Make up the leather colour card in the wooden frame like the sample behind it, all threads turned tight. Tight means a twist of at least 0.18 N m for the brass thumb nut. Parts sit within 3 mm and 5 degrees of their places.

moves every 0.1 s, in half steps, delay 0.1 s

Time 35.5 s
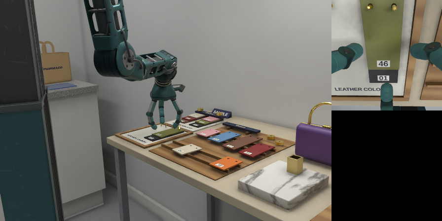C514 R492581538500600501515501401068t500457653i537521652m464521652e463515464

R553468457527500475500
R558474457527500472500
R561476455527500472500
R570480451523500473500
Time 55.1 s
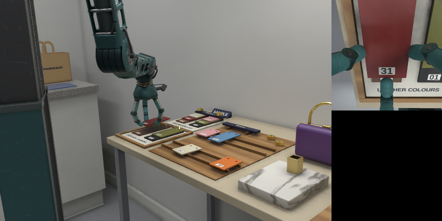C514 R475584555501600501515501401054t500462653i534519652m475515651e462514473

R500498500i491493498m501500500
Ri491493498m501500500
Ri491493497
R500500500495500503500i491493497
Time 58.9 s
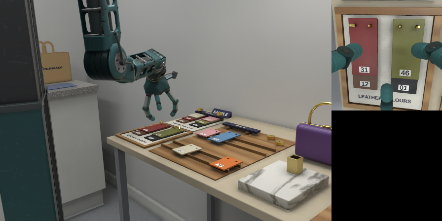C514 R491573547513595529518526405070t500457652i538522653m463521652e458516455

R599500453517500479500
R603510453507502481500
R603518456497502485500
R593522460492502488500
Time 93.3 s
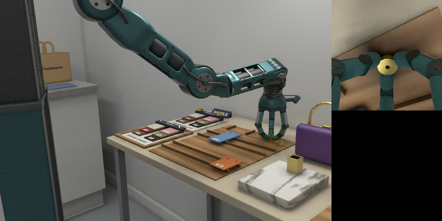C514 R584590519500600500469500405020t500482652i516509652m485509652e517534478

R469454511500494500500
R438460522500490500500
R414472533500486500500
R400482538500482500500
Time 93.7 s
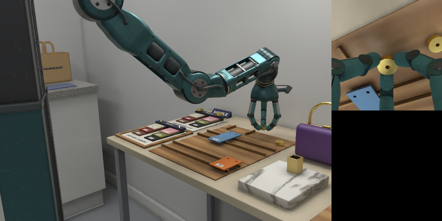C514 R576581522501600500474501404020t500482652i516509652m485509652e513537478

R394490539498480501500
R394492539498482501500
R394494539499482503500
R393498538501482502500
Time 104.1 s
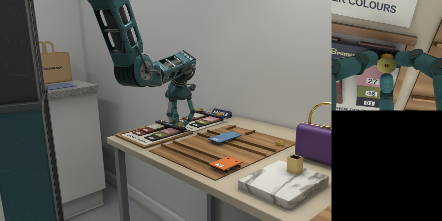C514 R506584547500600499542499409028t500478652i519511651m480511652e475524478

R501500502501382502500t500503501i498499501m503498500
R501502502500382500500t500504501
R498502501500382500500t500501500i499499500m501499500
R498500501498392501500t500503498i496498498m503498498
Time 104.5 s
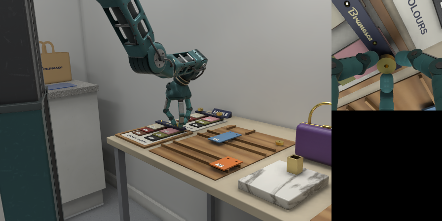C514 R506584548501600500596499473025t500479653i518510652m482510652e484516490

R498500501498468501500t500507497i491495496m509495496
R500500500500556500500t500509496i489493494m511494495
R501500497500606500500t500508497i490494496
R501500497500620500500i491495496
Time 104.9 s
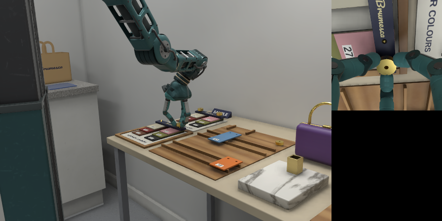C514 R506584548500600500600500498020t500482651i516509651m484510651e486513495

R499500498500620500500
R499500498502620499500
R499500498502620499500
R499500498502620499500t500506498i493496497m508495497
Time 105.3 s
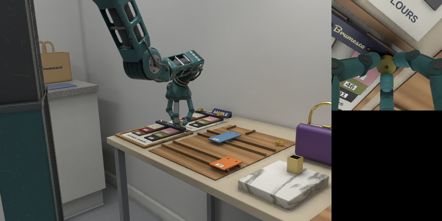C514 R506584548500600499565499424020t500482652i516509651m484509651e478522482

R499500498502616499500t500502499i497498499m503498499
R499500498502610499500t500499500i501500500m499500500
R498500501502578499500
R498500501503536498500t500499500i502501500m498501500
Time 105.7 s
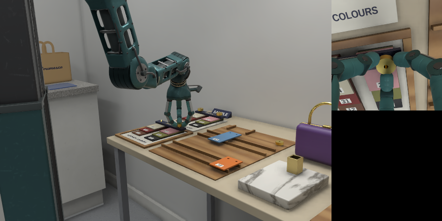C514 R506584547499600499488499401022t500480652i516509652m484510652e470526474

Rt500498500i502501500m498501500
Rt500497500i503501500m497502500
R501498502500500500500m498501500
R500498500500484500500t500498500i502501500m498501500
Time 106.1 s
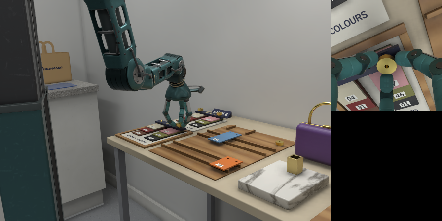C514 R506584547500600500472500404027t500478652i519511652m481511652e468526473

R500498500498446501500t500498500i502501500
R502498499498410501500m498501500
R503498501500390500500
R501500502502384499500m499501501
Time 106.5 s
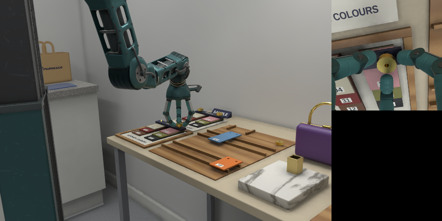C514 R506584547500600499507499400032t500475652i521512652m479512652e471525475

R501498502501382502500
R501498502501382502500t500503500i498499500m502499500
R502500503500382500500t500504500i497498500m504498500
R501502502500382500500t500504500m504498500
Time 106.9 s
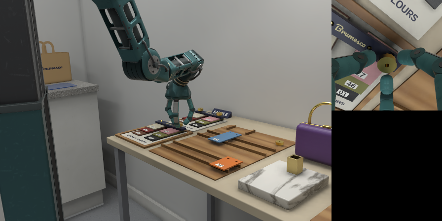C514 R506584547500600500579500439032t500476652i521512652m478513652e480520484

R501502502498382501500t500504500i497498500m504498500
R498500501498404501500t500501500i499500500m502499500
R498500501500486500500t500504498i495497498m505497497
R500500500500568500500t500507497i492495496m509495495
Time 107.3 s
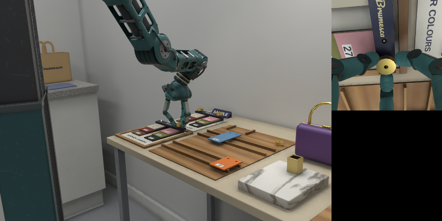C514 R506584548500600500599500514024t500480652i518510652m482510653e487511497

R501500497500610500500t500505498i494497498m507496497
R501498497500618500500t500505498i494497497m507496497
R499498498502618499500t500506498i493496497m508495497
R499500498502620499500t500507497i492495496m509495496
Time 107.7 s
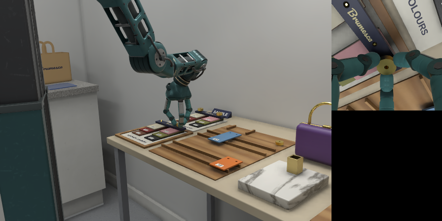C514 R506584548500600499588499453021t500481652i516509651m484509652e482518488

R499500498502620499500
R499498498502618499500t500504498i495497497m506496497
R499498498502612499500t500501499i498499499m502499499
R500498500502600499500t500499500i501500500m499500500
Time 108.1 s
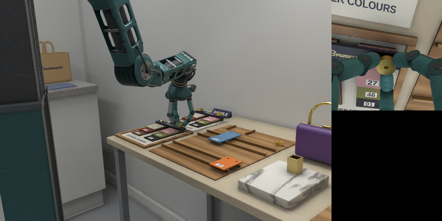C514 R506584547500600499522499402020t500481652i516509651m484509652e473525476

R500498500501530497500t500499500i501501500m499501500
R498496501501450497500t500498500i502501500m498501500
R501498502500400500500t500497500i502501500m498501500
R501498502500386500500t500497500i502501500m497502500
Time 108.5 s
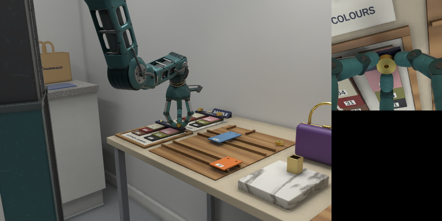C514 R506584547500600499499499400025t500479652i518510651m482510652e470526474

R503498501501382502500i502501500
R503500501501382502500t500500501i501501501m500500501
R501500502500382500500t500504500i498499501m503498500
R499502503500382500500t500504500m504498500
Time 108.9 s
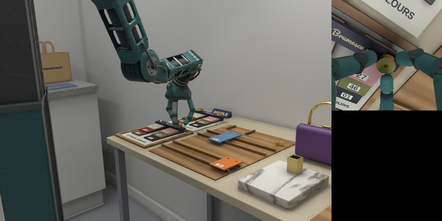C514 R506584547500600500574500432030t500476652i520511652m480512652e479521483

R499502503498382501500t500504500i496498500m504498500
R501500502498386501500t500503499i496498498m504498498
R500500500500450500500t500506497i493496496m508495496
R500500500500540500500t500509496i491495495m511494494
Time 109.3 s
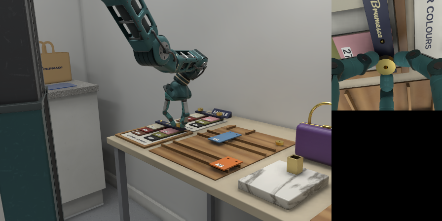C514 R506584548500600500599500510023t500480653i516509652m483510653e487511497

R501500497500600500500t500506497i494496497m509495496
R501498497500618500500t500506497i494496497m510494495
R499498498500620500500t500507497i493496497
R499498498502620499500
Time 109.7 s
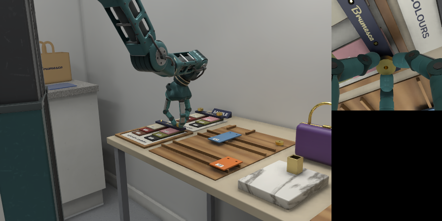C514 R506584548500600499592499460020t500481652i515509651m484509652e483517489

R499498498502620499500
R499498498502618499500t500506498i494496497m509495496
R500498500502614499500t500503499i497498499m504498498
R500498500502608499500t500499500i500500499m499500500
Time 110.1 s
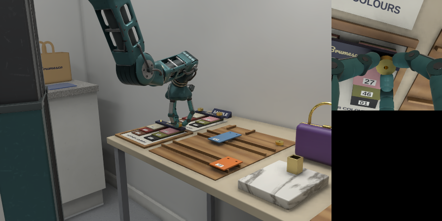C514 R506584547500600499530499405020t500481652i515509651m484509652e474524477

R498498501503566498500i501501500
R498498501501486497500t500498500i502501500m499501500
R500498500499420498500t500498500m498501500
R503498501500390500500t500497500i502501500
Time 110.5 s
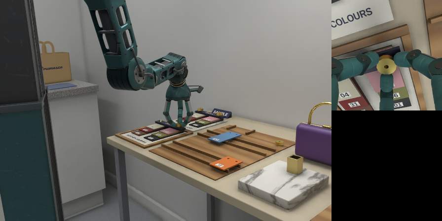C514 R506584547500600499490499400024t500479652i517510651m482510652e469526474

R501498502501384502500m498501500
R502498503501382502500t500498500i503502500m498501500
R501500502500382500500t500503500i499499501m503498500
R501500502500382500500
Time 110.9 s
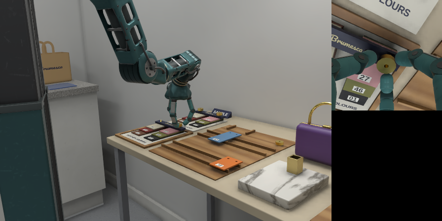C514 R506584547500600499566499425029t500476652i519511651m480512652e478522482

R501502502501382502500t500504500
R501502502501382502500t500501500
R498500501498410501500t500504498i495497497m505497497
R498498501498496501500t500507497i491495495m510494495
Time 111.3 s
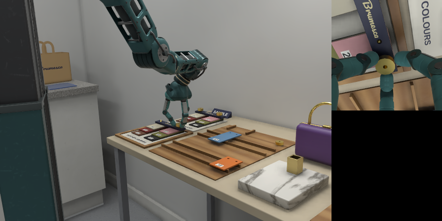C514 R506584548500600500600500500024t500479652i518510652m483510652e486513495

R501500502500576500500t500507497
R502500499502612499500t500504499i495497498m506497498
R501498497502618499500t500504498i495497498m506496497
R501498497500618500500t500506498i493496497m507496496
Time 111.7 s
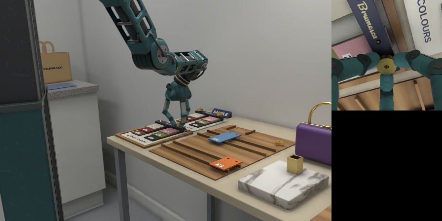C514 R506584548500600500595500470021t500481652i516509651m484509652e484516490

R500500500500618500500t500506497i492495496m509495495
R500500500500618500500
R499498498502616499500t500504498i495497497m506497497
R499498498502610499500t500501500i499499500m501499500
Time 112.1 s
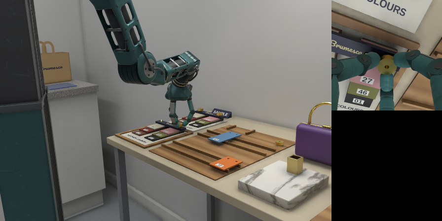C514 R506585548500600499540499408020t500481651i516509651m484509651e475524478

R500498500502602499500t500499500i501500500m499500500
R500498500502566499500t500499500i501501500m499501500
R498500501500526500500t500498500i502501500m498501500
Rt500497500i502501500m498501500
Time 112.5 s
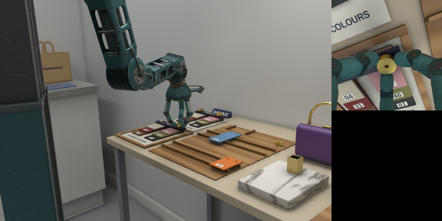C514 R506584548500600501474501403024t500479652i517510652m483510652e468526473

Rt500498500i502501500
R499500498500500500500
Rt500499500i502501500m498501500
R501500497500482500500m498501500
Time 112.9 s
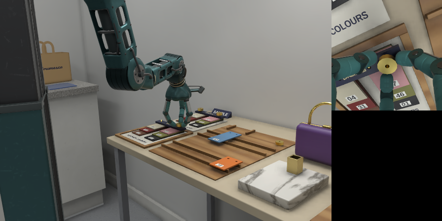C514 R506584548500600500472500404028t500477652i519511652m481511652e468526473

R502500499499440498500t500498501i502501501m498501501
R502498499499406498500
R501498502500390500500m499501500
R501498502499384503500
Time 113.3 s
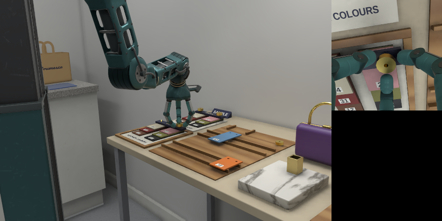C514 R506584547501600499509499400033t500475652i521512652m479512653e471525475

R502498503501382502500
R502498503500382500500t500504500i496498500m504498500
R501502502500382500500t500506500i495497500
R501502502498382501500m504498500
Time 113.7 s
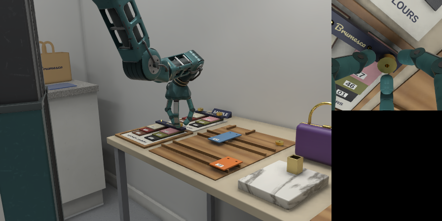C514 R506584547501600500580499440032t500476653i521512653m479512652e480520485

R500502500498382501500t500502499i497498499m502499499
R498500501499410503500t500505498i494496497m506496497
R498500501501494502500t500508496i490494495m510494495
R500500500500576500500t500508497i490494495
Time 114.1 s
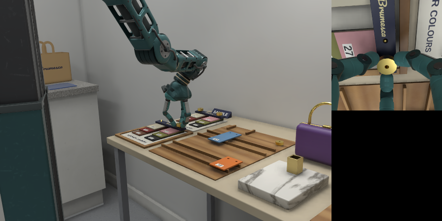C514 R506584548500600500599500515022t500480652i517510652m483510652e487511497

R501498497499614498500
R501498497500618500500m509495496
R500498500502618499500
R500500500502618499500
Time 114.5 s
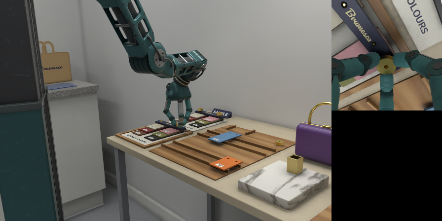C514 R506584547500600499587499451020t500481652i515509652m484509651e482518487

R499500498502618499500
R499498498502616499500t500505498i494497497m506496497
R499498498500610500500t500501499i499499499m501499499
R498498501500596500500t500499500i501500500m499500500
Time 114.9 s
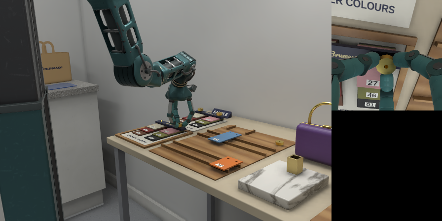C514 R506585547500600499520499402020t500481652i516509652m484509651e472525476

R498498501502528499500t500499500i501501500m499501500
R500498500502448499500t500498500i502501500m498501500
R502498499500400500500t500498500i502501500m498501500
R501498502498386501500t500497500i502501500m498501500
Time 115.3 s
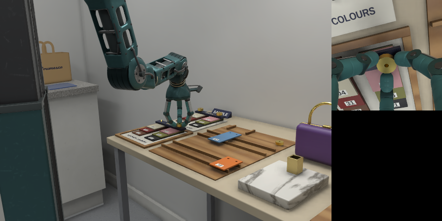C514 R506584547500600500499500400025t500479652i518510652m482510652e470526474

R501498502498382501500i502501500m498501500
R501500502501382502500t500501500i500500501m500500501
R499500503501382502500t500505500i497498500m503498500
R501500502500382500500m503498500
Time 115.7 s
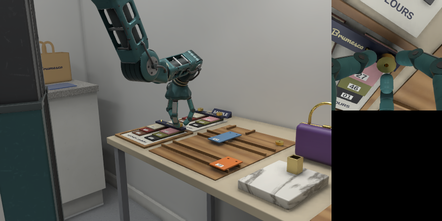C514 R506584547501600499573499432029t500477652i520511652m480511652e479521483

R501502502500382500500t500502499i497498499
R500502500498386501500t500504498i494496497m506497497
R498500501498450501500t500507496i490494495m510494495
R498500501498540501500t500508497i490494495
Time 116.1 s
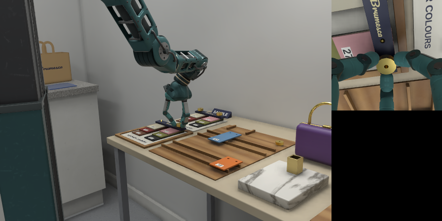C514 R506584548501600500600499509022t500480652i517510652m483510652e487512496

R501500497500600500500t500505498i493496497m506497498
R501498497502618499500i495497498m505497498
R499498498502618499500t500506498i494496497m506496497
R499500498502618499500t500507497i492495496m507495496
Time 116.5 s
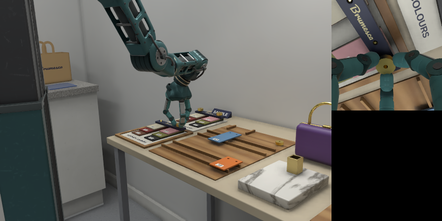C514 R506585548501600499592499460020t500480652i515509652m484509651e483517489

R500500500500618500500i491494496m508495496
R499500498500618500500i492495496m507495496
R497498499502614499500t500503499i497498499m503498499
R497498499502608499500t500499500i501500500m499500500
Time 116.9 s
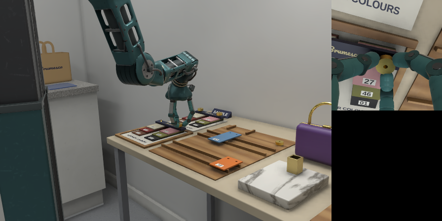C514 R506585547500600498530499405020t500481652i515509652m484509651e474524477

R498498501502566499500t500499500i501501500
R498498501502484499500t500498500i502501500m499501500
R500498500500420500500t500498500i502501500m498501500
R503498501500392500500t500497500i502501500m497502500
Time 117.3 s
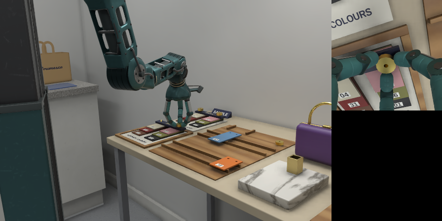C514 R506584547500600499491500400024t500479652i517510652m483510652e469526474

R501500502501384502500
R501500502501380502500i502501500
R501500502500380500500t500504500i497498500m502499501
R501500502500382500500
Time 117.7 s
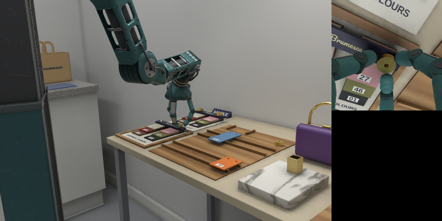C514 R506584547500600500566500425029t500476652i519511652m480511652e478522481

R499500503498382501500t500504500m503498500
R501502502498382501500t500501500i498499499m502499499
R498500501498410501500t500504498i494496497m506496497
R497500499500496500500t500508496i490494495m510494495
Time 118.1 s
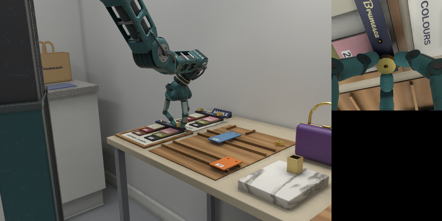C514 R506584548501600500600499500023t500479652i517510652m483510652e486513495

R500500500500576500500t500506498i493496497m507496497
R501500497500612500500
R501498497500618500500t500505498i493496497m508495497
R501500497502620499500t500506497i492495496m509495496
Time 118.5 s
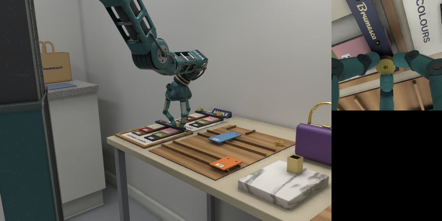C514 R506585548501600499596499470021t500481652i515509652m484509652e484516491

R499500498502620499500t500507497i491495495m509494495
R499500498502618499500
R499500498502616499500t500504498i494497497m506496497
R497498499502610499500t500501500i499499500m501499500
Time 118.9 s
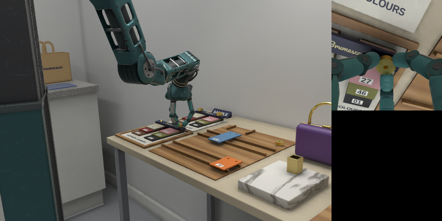C514 R506585547500600499540499408020t500481652i515509651m484509652e475524478

R498498501502600499500t500499500i501500500m499500500
R499498503502566499500t500499500i501501500m499501500
R499500503502528499500t500498500i502501500m498501500
Rt500497500i502501500m498501500
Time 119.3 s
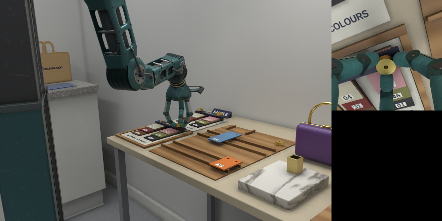C514 R506584547500600500474500403024t500480652i517510652m482510652e468526473

Ri502501500m498501500
hold
Rt500499500i503502500m498501500
Rt500498500
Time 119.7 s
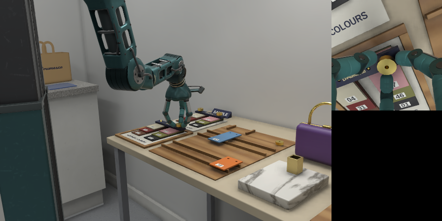C514 R506584548500600500472500404029t500477652i519511652m480512652e468526473

R501500497
hold
hold
hold
R499500498500460500500
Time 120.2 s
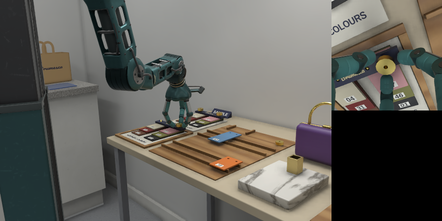C514 R506584547500600500472500404033t500475652i521512652m479512652e468526473

R500498500498418501500
R501496502500394500500
R502496503501386502500
R501498502501382502500
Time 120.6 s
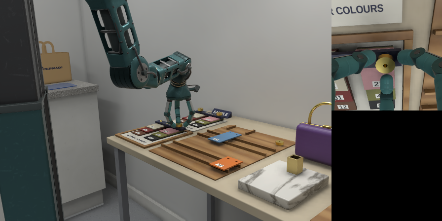C514 R506584547500600499519499402033t500475652i521512652m479512652e472525476

R502498503500382500500m501500500
R501500502500384500500t500504500i496498500m504498500
R501502502500382500500
R501502502501382502500m504498500
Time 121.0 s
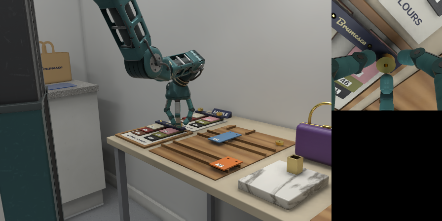C514 R506584547501600500586499449031t500476652i521512652m480512652e481519486

R501502502498386501500t500504500i497498500m503498500
R498500501498450501500t500502499i497498498m504498498
R500500500500540500500t500506498i493496497m507496497
R501500497500600500500t500506497i491495496m509495495
